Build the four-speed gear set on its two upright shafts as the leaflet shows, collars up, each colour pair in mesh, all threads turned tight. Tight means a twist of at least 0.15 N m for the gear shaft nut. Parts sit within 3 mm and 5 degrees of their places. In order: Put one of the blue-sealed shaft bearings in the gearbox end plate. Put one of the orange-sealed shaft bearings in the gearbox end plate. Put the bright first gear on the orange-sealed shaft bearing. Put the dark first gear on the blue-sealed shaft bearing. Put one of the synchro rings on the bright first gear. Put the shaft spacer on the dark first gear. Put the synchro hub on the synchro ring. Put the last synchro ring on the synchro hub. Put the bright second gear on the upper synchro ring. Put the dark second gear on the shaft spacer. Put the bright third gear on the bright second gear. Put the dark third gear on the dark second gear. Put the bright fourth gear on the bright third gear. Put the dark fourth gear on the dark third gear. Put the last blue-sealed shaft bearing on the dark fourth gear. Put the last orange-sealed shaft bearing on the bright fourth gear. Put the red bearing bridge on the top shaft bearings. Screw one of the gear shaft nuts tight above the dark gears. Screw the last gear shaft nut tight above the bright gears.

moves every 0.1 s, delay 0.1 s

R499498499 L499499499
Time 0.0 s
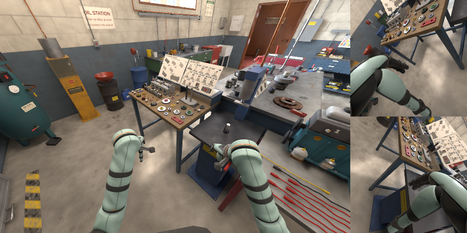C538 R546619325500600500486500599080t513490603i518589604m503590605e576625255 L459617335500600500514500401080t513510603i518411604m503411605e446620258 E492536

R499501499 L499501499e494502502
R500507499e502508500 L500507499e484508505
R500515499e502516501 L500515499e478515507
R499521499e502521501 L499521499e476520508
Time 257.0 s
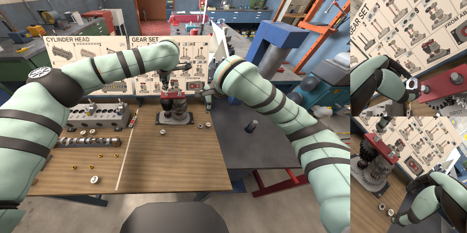C549 R529577335500600500499500600055t513505605i518573606m504573605e593567295 L488577366500600500536500407013t513478604i513443605m505462553e432537304 E499541

hold
hold
hold
hold
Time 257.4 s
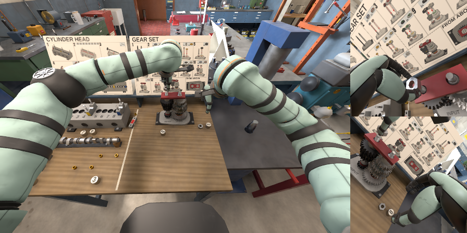C549 R529577335500600500499500600055t513505605i518573606m504573605e593567295 L488578366500600500536500407013t513478604i513443605m505462553e433537305 E499541

L498499499
R498498499
hold
hold
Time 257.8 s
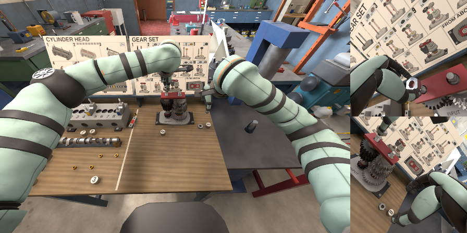C549 R529577335500600500499500600055t513505605i518573606m504573605e593567295 L488578366500600500536500407013t513478604i513443605m505462553e432537304 E499541

hold
L499499498
L499501498
L499503498
L499503498
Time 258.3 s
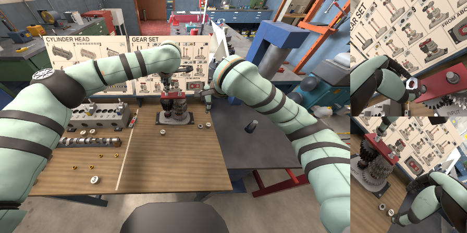C549 R529577335500600500499500600055t513505605i518573606m504573605e593567295 L488579366500600500536500407013t513478604i513443605m505462553e432538304 E499541

L499503499
L499503499
L500503498
L500503498
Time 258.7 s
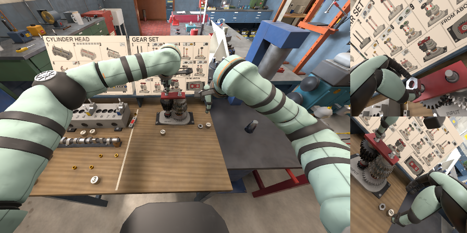C549 R529577335500600500499500600055t513505605i518573606m504573605e593567295 L488581366500600500536500407013t513478604i513443605m505462553e432539305 E499541

L499503498
L499503499
L499503499
L499503498
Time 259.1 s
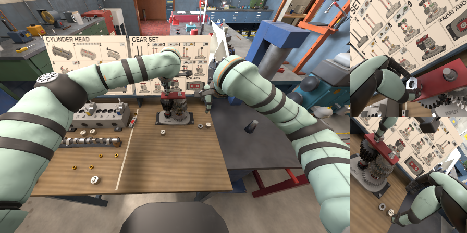C549 R529577335500600500499500600055t513505605i518573606m504573605e593567295 L488583366500600500536500407013t513478604i513443605m505462553e432540305 E499541

L499501498500510500500
L499499499500529500500
L499499499500541500500
L499499499501545500500
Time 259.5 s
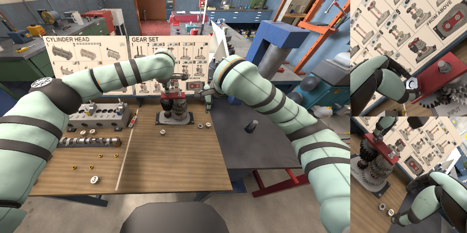C549 R529576335500600500499500600055t513505605i518573606m504573605e593567295 L488584366500600499500499400012t514478604i513443605m505462553e424545304 E499541

L499499499501546499500
L499499499500546499500
L499499499500535499500t499490498
L499499499501517499500
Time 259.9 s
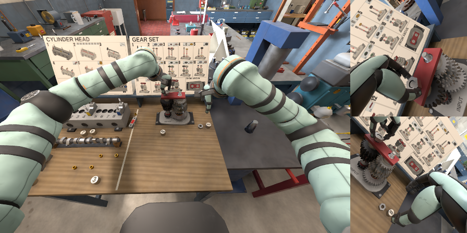C549 R529577335500600500499500600055t513505605i518573606m504573605e593567295 L488584366500600500441500419012t514478604i513443605m505462553e417551302 E499541

hold
hold
hold
Rt500499500i499502500m500496499
Rt500494500i498507500m500482492 Lt497491497
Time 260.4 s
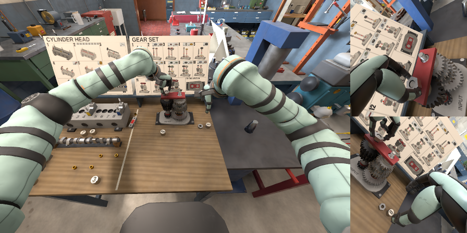C549 R529576335500600500499500600055t513505605i518574606m504573605e593567295 L488584366500600500438501422012t514478604i513443605m505462553e416552302 E499541

Rt500488499i496512499m501469476
Rt500486498i496513498m501470466
Rm503482467
Rm501494483
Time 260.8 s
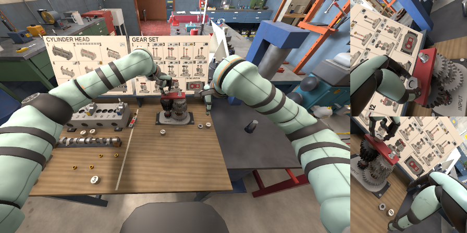C549 R529576335500600500499500600058t512492603i514588604m505538572e593567295 L488584366500600500438501422012t513478604i513443605m505462553e416552302 E499541

Rm500498494
Rm500500496
hold
hold
hold
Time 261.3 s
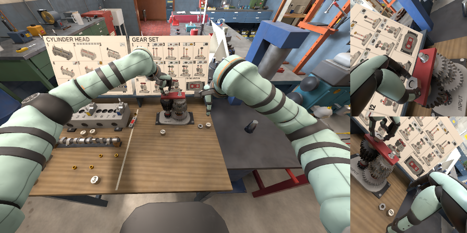C549 R529576335500600500499500600060t512490603i513589604m505537562e593567295 L488584366501600500438501422012t513478604i513443605m505462553e416552302 E499541

hold
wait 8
R501510503500498500500t500509502i499492502 Lt499493499i501507499
R502523507500497500500t500515502i499486502e493537490 L498498498t500498500i500502500
R504532510501496500500t500517501i500485501 L497498497t500501500i500499500
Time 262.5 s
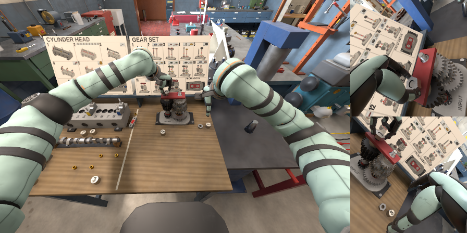C549 R530582337500600499496501600050t513497604i512581606m505537562e592574293 L488584366501600500438501422013t513478604i513442606m505462553e416551302 E499541

R505538512501494500500t500512500i500489500 L496498495t500502500
R505540513501492500500t500510500i500491500 L495498493t500503500i500499500
R505540513501491500500t500503500i500498500 L495498492t500503500i500500499
R505538512501488500500t501507500i501494500m500500498 L499498489t500507500i500498499m500501502
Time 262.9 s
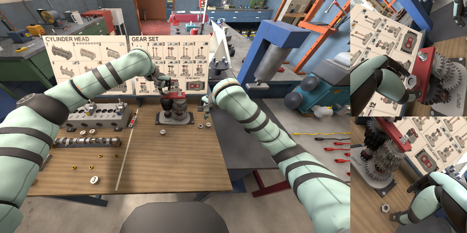C549 R532600343500600499485501599030t513510605i513569606m505537562e590591283 L486584364501600501438501422019t513480604i513434606m505462553e414551300 E499541

R504536511501485500500t500503500i500497500m500499500 L502498486t500510500i501497499m500501505
R504533510501485500500 L501498484i501499499m500501506
R504530509501486500500t500507499i500493499m500500499 L497498484t500506500i501501500m500500505
R503524507501489500500t500499500i500499500m500500501 L492499487i500504500m500500504
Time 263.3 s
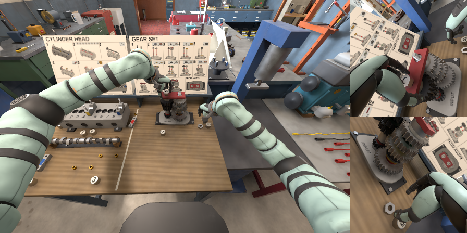C549 R534615348500600499464501593023t513515605i513565606m505536562e592596277 L487584358501600501438501422032t513489604i513426605m505464559e411551299 E499541

R502517505501492500500t500498500i500501500 L487499491i500506500m500500503
R500508503m500500501 L484499496i499507500
L483499503i499507500
R498499500 L484499509i496505500
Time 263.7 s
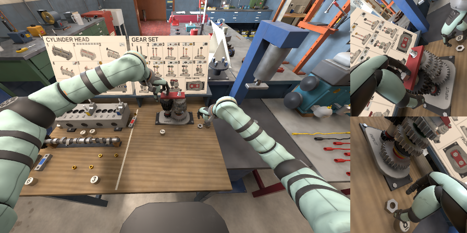C548 R535620350500600500457500590025t513513605i513565605m505536562e592597277 L481584357501600501437501422029t513491604i516434605m505464562e406552298 E499541

L489500513
L496500515i497496501
L503499514i498494501
L509499510i498493501
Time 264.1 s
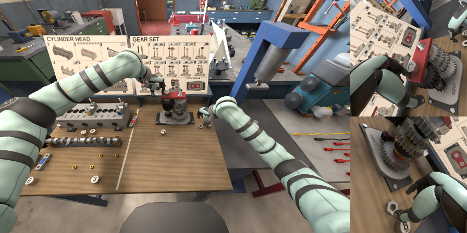C549 R535620350500600500457500590026t513513605i513566605m505536562e593597276 L480584363501600500437500422029t513491604i512434606m505464562e409552298 E499541

L513498506i499494500
L514498500i501497500
L513498495
R499498498500499500500 L510498491500500500500i502501500
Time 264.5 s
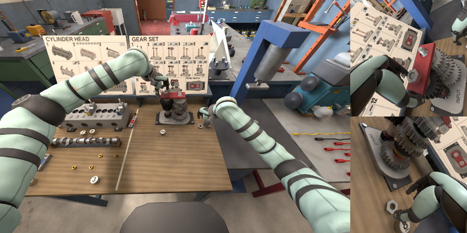C549 R535620350500600500457500590026t513513605i513566605m505536562e593597276 L485584364501600500438500422032t513491604i512428606m505464562e413551300 E499541

L507498487
L502499485i501504500
R500498499 L497499485
L492499487i500505499
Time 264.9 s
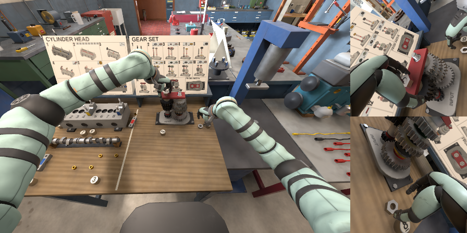C549 R535620350500600500457500590026t513513605i513566605m505536562e593597276 L487584358500600500438500422033t513491604i513427605m505464562e411551299 E499541

L487499491
L484498497i499506499
L483498503i498505500
L485499509
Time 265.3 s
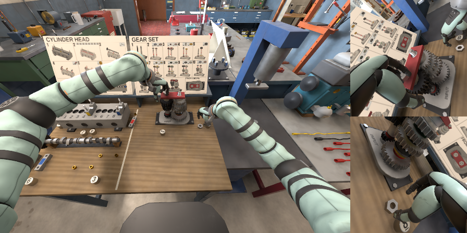C548 R535620350500600500457500590026t513513605i513566605m505536562e592597277 L482584357500600500437500422029t513491604i514436605m505464562e406552298 E499541

L489500513i498497500
L496500514i498495500
L503500513i498493501
L509499510i499492501
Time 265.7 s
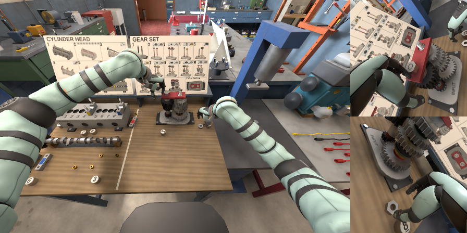C549 R535620350500600500457500590026t513513605i513566605m505536562e593597277 L480584363501600500438500422028t513491604i512436605m505464562e409552298 E499541

L513499507i500491501
L515498501
L515498495i501496500
L511498490i501500500
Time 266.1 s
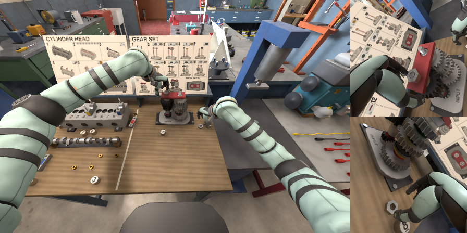C549 R535620350500600500457500590026t513513605i513566605m505536562e593597276 L485584364500600500438500422032t513491604i512428606m505464562e413552300 E499541

L507498488i501502500
L502498486i501504500
L496499485
L491499488i500504500
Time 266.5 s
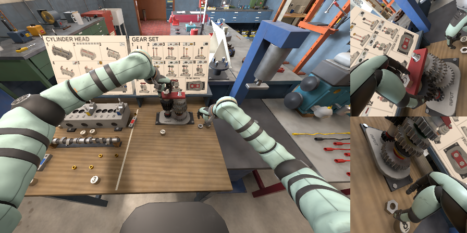C549 R535620350500600500457500590026t513513605i513566605m505536562e593597276 L487584358500600500438500422033t513491604i513426605m505464562e411551299 E499541

L487499491i500506500
L485499496i499507499
L483499503i498507499
L484499509
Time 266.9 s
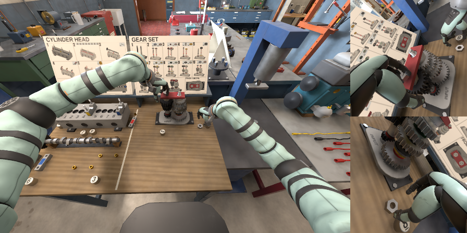C548 R535620350500600500457500590026t513513605i513566605m505536562e592597277 L482584357500600500437500422029t513491604i515435605m505464562e406552298 E499541

L489500513i497498500
L496500515i498496501
L503499514i498494501
L509499510i499493501
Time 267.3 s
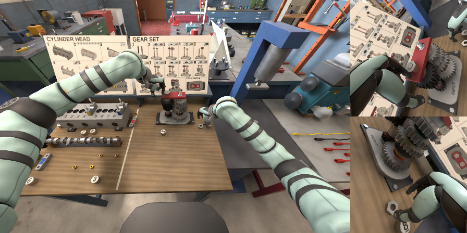C549 R535620350500600500457500590026t513513605i513566605m505536562e593597277 L480584363501600500438500422028t513491604i512436605m505464562e409552298 E499541

L513499506i500492500
L515498501i500493500
L515498496i501495500
L512498490
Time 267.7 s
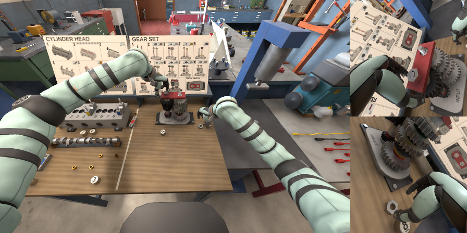C549 R535620350500600500457500590026t513513605i513566605m505536562e593597276 L485585364500600500438500422032t513491604i511428605m505464562e413552300 E499541

L507498487i501502500
L502498486i501503500
L497499486i501505500
L491499488i501505500
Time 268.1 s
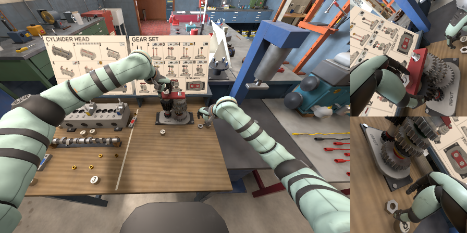C549 R535620350500600500457500590026t513513605i513566605m505536562e593597276 L487584359500600500438500422033t513491604i513427605m505464562e411552299 E499541

L487499491i500506500
L484499496i499507500
L483499502
L485499509
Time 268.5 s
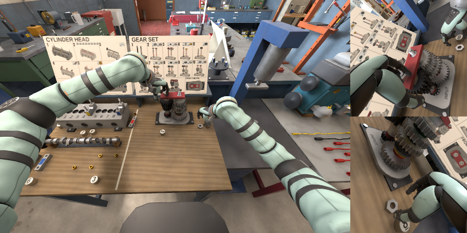C548 R535620350500600500457500590026t513513605i513566605m505536562e592597277 L481585357500600500437500422029t513491604i515435605m505464562e406552298 E499541

L489499513i498498500
L496499515i498496500
L503499514i498494500
L509499510i498492500
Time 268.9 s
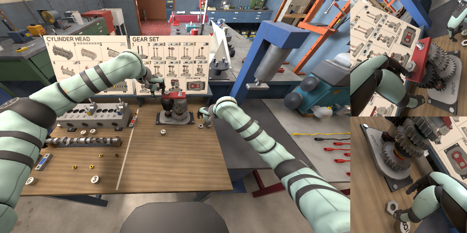C549 R535620350500600500457500590026t513513605i513566605m505536562e593597277 L480585363501600500438500422028t513491604i512437605m505464562e409552298 E499541

L513499506i499491500
L515498501i500493500
L515498497i501495500
L510498496
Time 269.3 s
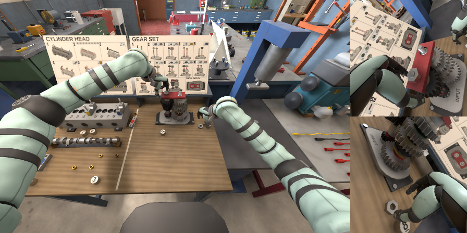C549 R535620350500600500457500590026t513513605i513566605m505536562e593597276 L485585364500600500438500422032t513491604i511428605m505464562e413552300 E499541

Li501502500
Li501503500
Li501503500
R499500499 L500499498
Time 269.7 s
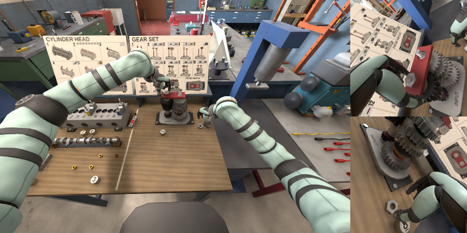C549 R535620350500600500457500590026t513513605i513566605m505536562e593597276 L486585364500600500438500422032t513491604i513429605m505464562e414552300 E499541

R500506499 L503498493
R500512498 L504498488i500502500
R500514498 L502498485
R500513498 L497498484
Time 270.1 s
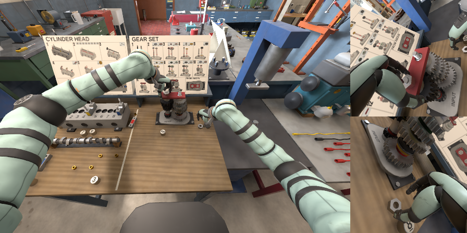C549 R535625350500600500457500590026t513513605i513566605m505536562e592599274 L487585360500600500438500422033t513491604i512427605m505464562e412552300 E499541

R499510498500501500500 L491498487i501506500
R499508498 L487499491
R499508499 L484499497i499507500
R499507500 L483499503
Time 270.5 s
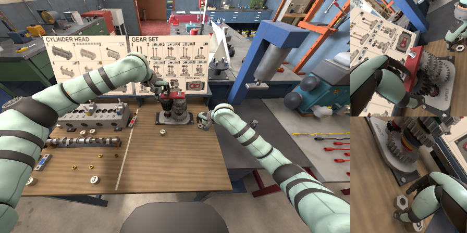C549 R535630350500600500457500590026t513513605i513566605m505536562e591601274 L483585356501600500437500422030t513491604i515433605m505464562e407552298 E499541

R499504500 L485499509i498502500
L490499513i498498500
L497499514i498496501
L503499513i498494501
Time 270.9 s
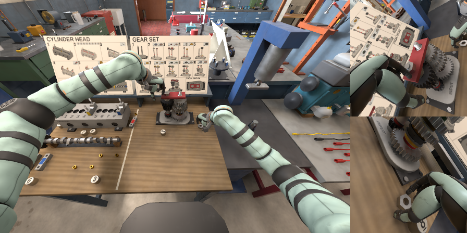C549 R535632350500600500457500590025t513513605i513565605m505536562e592601273 L479585361501600500437500422027t513491604i513437605m505464562e408552298 E499541

L509499510i498492500
L513499507i499492500
L515499502i500492500
L515498496i501495500
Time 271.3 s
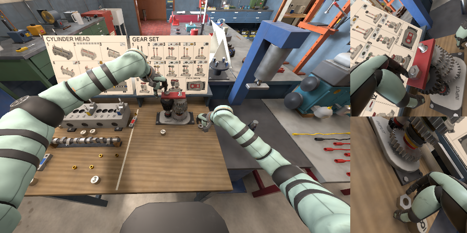C549 R535632350500600500457500590025t513513605i513565605m505536562e592601273 L484585365500600500438500422032t513491604i511429606m505464562e413552300 E499541

L513498490
L508498487i501502500
L502498486i501504500
L496499486
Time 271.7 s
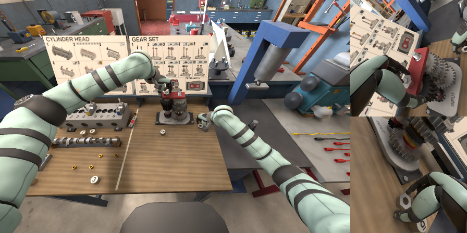C549 R535632350500600500457500590026t513513605i513566605m505536562e591601273 L487585360500600500438500422033t513491604i512427605m505464562e412552300 E499541

L491499488i501504500
L487499491i501506500
L484499497i500507499
Ri500500499 L483499503i499507499
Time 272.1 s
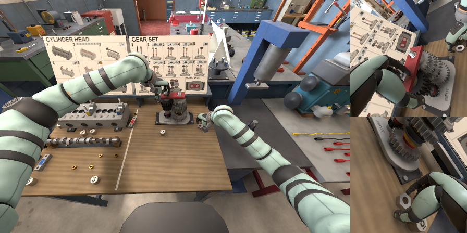C549 R535632350500600500457500590026t513513605i513566606m505536562e591601273 L483585357501600500437501422031t513491604i516431605m505464562e407552298 E499541

L485499509
L489499513i498499500
Ri500500501 L496500514i497495501
Ri500500501 L503499513i497494501
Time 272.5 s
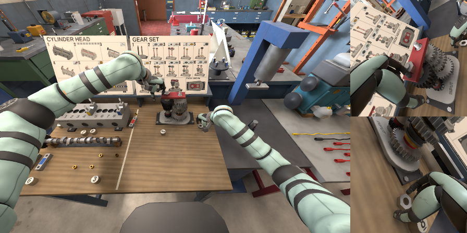C549 R535632350500600500457500590026t513512605i513566605m505536562e592601273 L479585361501600500438500422027t513491604i514438604m505464562e408552298 E499541

Rt500501500 L504498507i497492501
Li499491500
hold
Li502500500
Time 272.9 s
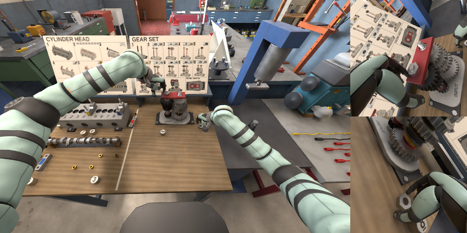C549 R535632350500600500457500590026t513513605i513566606m505536562e591601273 L480585363500600500438500422031t513491604i511429605m505464562e409552299 E499541

Ri500499500 L499499499
L495499503
L492498506500499500500
L499498506500492500500
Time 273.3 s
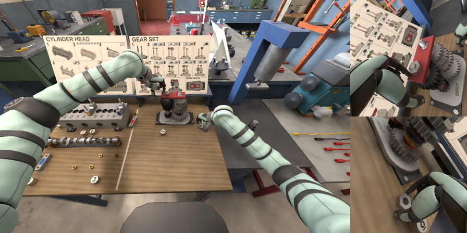C549 R535632350500600500457500590026t513513605i513566606m505536562e591601273 L478585365500600500438500421031t513491604i513430605m505464562e409552298 E499541

L509498504500485500500
Ri500499499 L515498503501481500500
L517499501501481501500
L517499498500482500500
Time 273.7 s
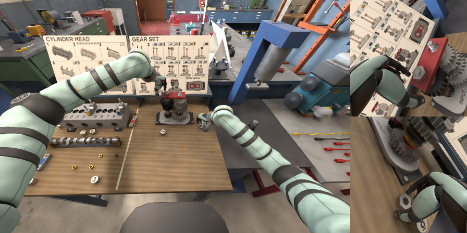C549 R535632350500600500457500590025t513513604i513565605m505536562e591601273 L484585367500600500460500408031t513491604i513430605m505464562e415550301 E499541

L515498497500482500500e518490506
Ri500501501 L510498498501489500500
hold
hold
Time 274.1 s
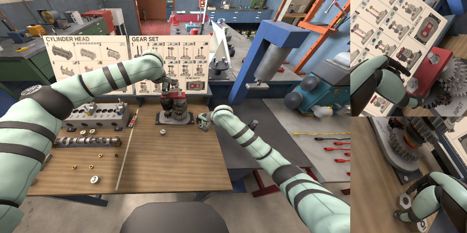C549 R535631350500600500457500590025t513513604i513565605m505536562e591601273 L488585366500600501476501403031t513491604i513430605m505464562e419547303 E499541

L499498499500500500500
Lt500497500i500503500
Lt500494500i500505500
hold
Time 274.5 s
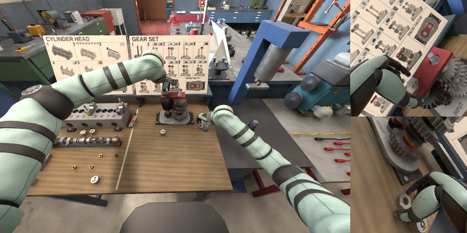C549 R535631350500600500457500590025t513513604i513565606m505536562e591601273 L488585366500600501477501403028t513489604i513433605m505464562e420547303 E499541

Lt500495500i500505500
Lt500496500i500505500
Li500505500
Lt500497500i500505500
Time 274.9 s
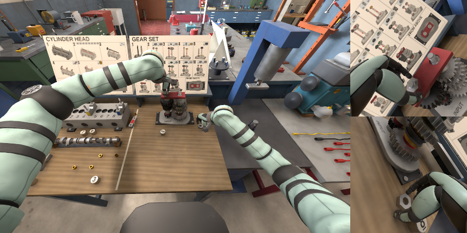C549 R535631350500600500457500590025t513513604i513565606m505536562e591601273 L488585366500600501476501403020t513483604i513439605m505464562e420547303 E499541

Lt500497500i500505500
Ri500501499 Lt500497500i500505500
Lt500497500i500505500
Lt500497500i500505500
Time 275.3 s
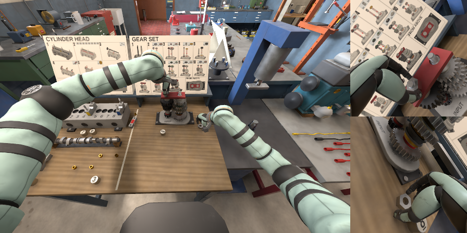C549 R535632350500600500457500590025t513513604i513566605m505536562e591601273 L488585366500600501476501403014t513481604i513444606m505464562e420547303 E499541

Lt500494499i501507498
Ri500500501 L499499498t501481495i503519493m500500498
Lt503469488i505530485m500500497
Lt503467486i505532483
Ri500499500 Lt503467485i505533482m500500497
Li506533482
Lm500500497
hold
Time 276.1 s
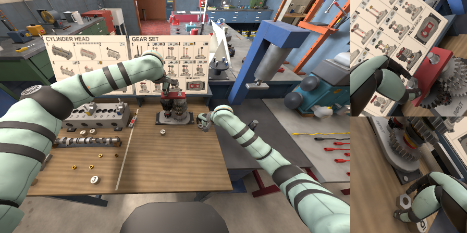C549 R535631350500600500457500590025t513513604i513566605m505536562e591601273 L488585366500600501476501403011t513478604i513445605m505463557e419547302 E499541

hold
Lm500500498
hold
hold
Lm500499498
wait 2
L499498498500516500500
L499498498500531500500
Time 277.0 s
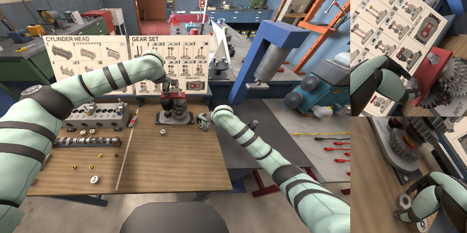C549 R535632350500600500457500590025t513513604i513566605m505536562e591601273 L488585366500600500473500404011t513478604i513445605m505462553e418548302 E499541

L499498499500529500500
L499498498500523500500
L500498498500520500500
L500498498500519500500
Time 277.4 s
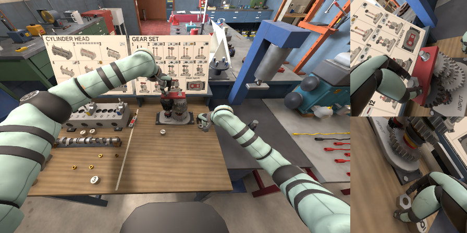C549 R535631350500600500457500590025t513513605i513565605m505536562e592601272 L488585366500600500437500422011t518477604i512445605m505462553e417551301 E499541

L500498497500518499500t496468486
L500498497500518499500
L500498497500519500500
L500498497500519500500t494469486i507534482
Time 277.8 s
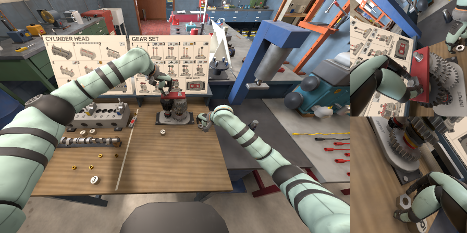C549 R535631349500600500457500590025t513513605i513565605m505536562e592601272 L488585366500600500418500442010t520477604i512445605m505462553e419553301 E499541

L501498497500519500500
L500498497500518500500t492469486
L500498497500512500500
hold
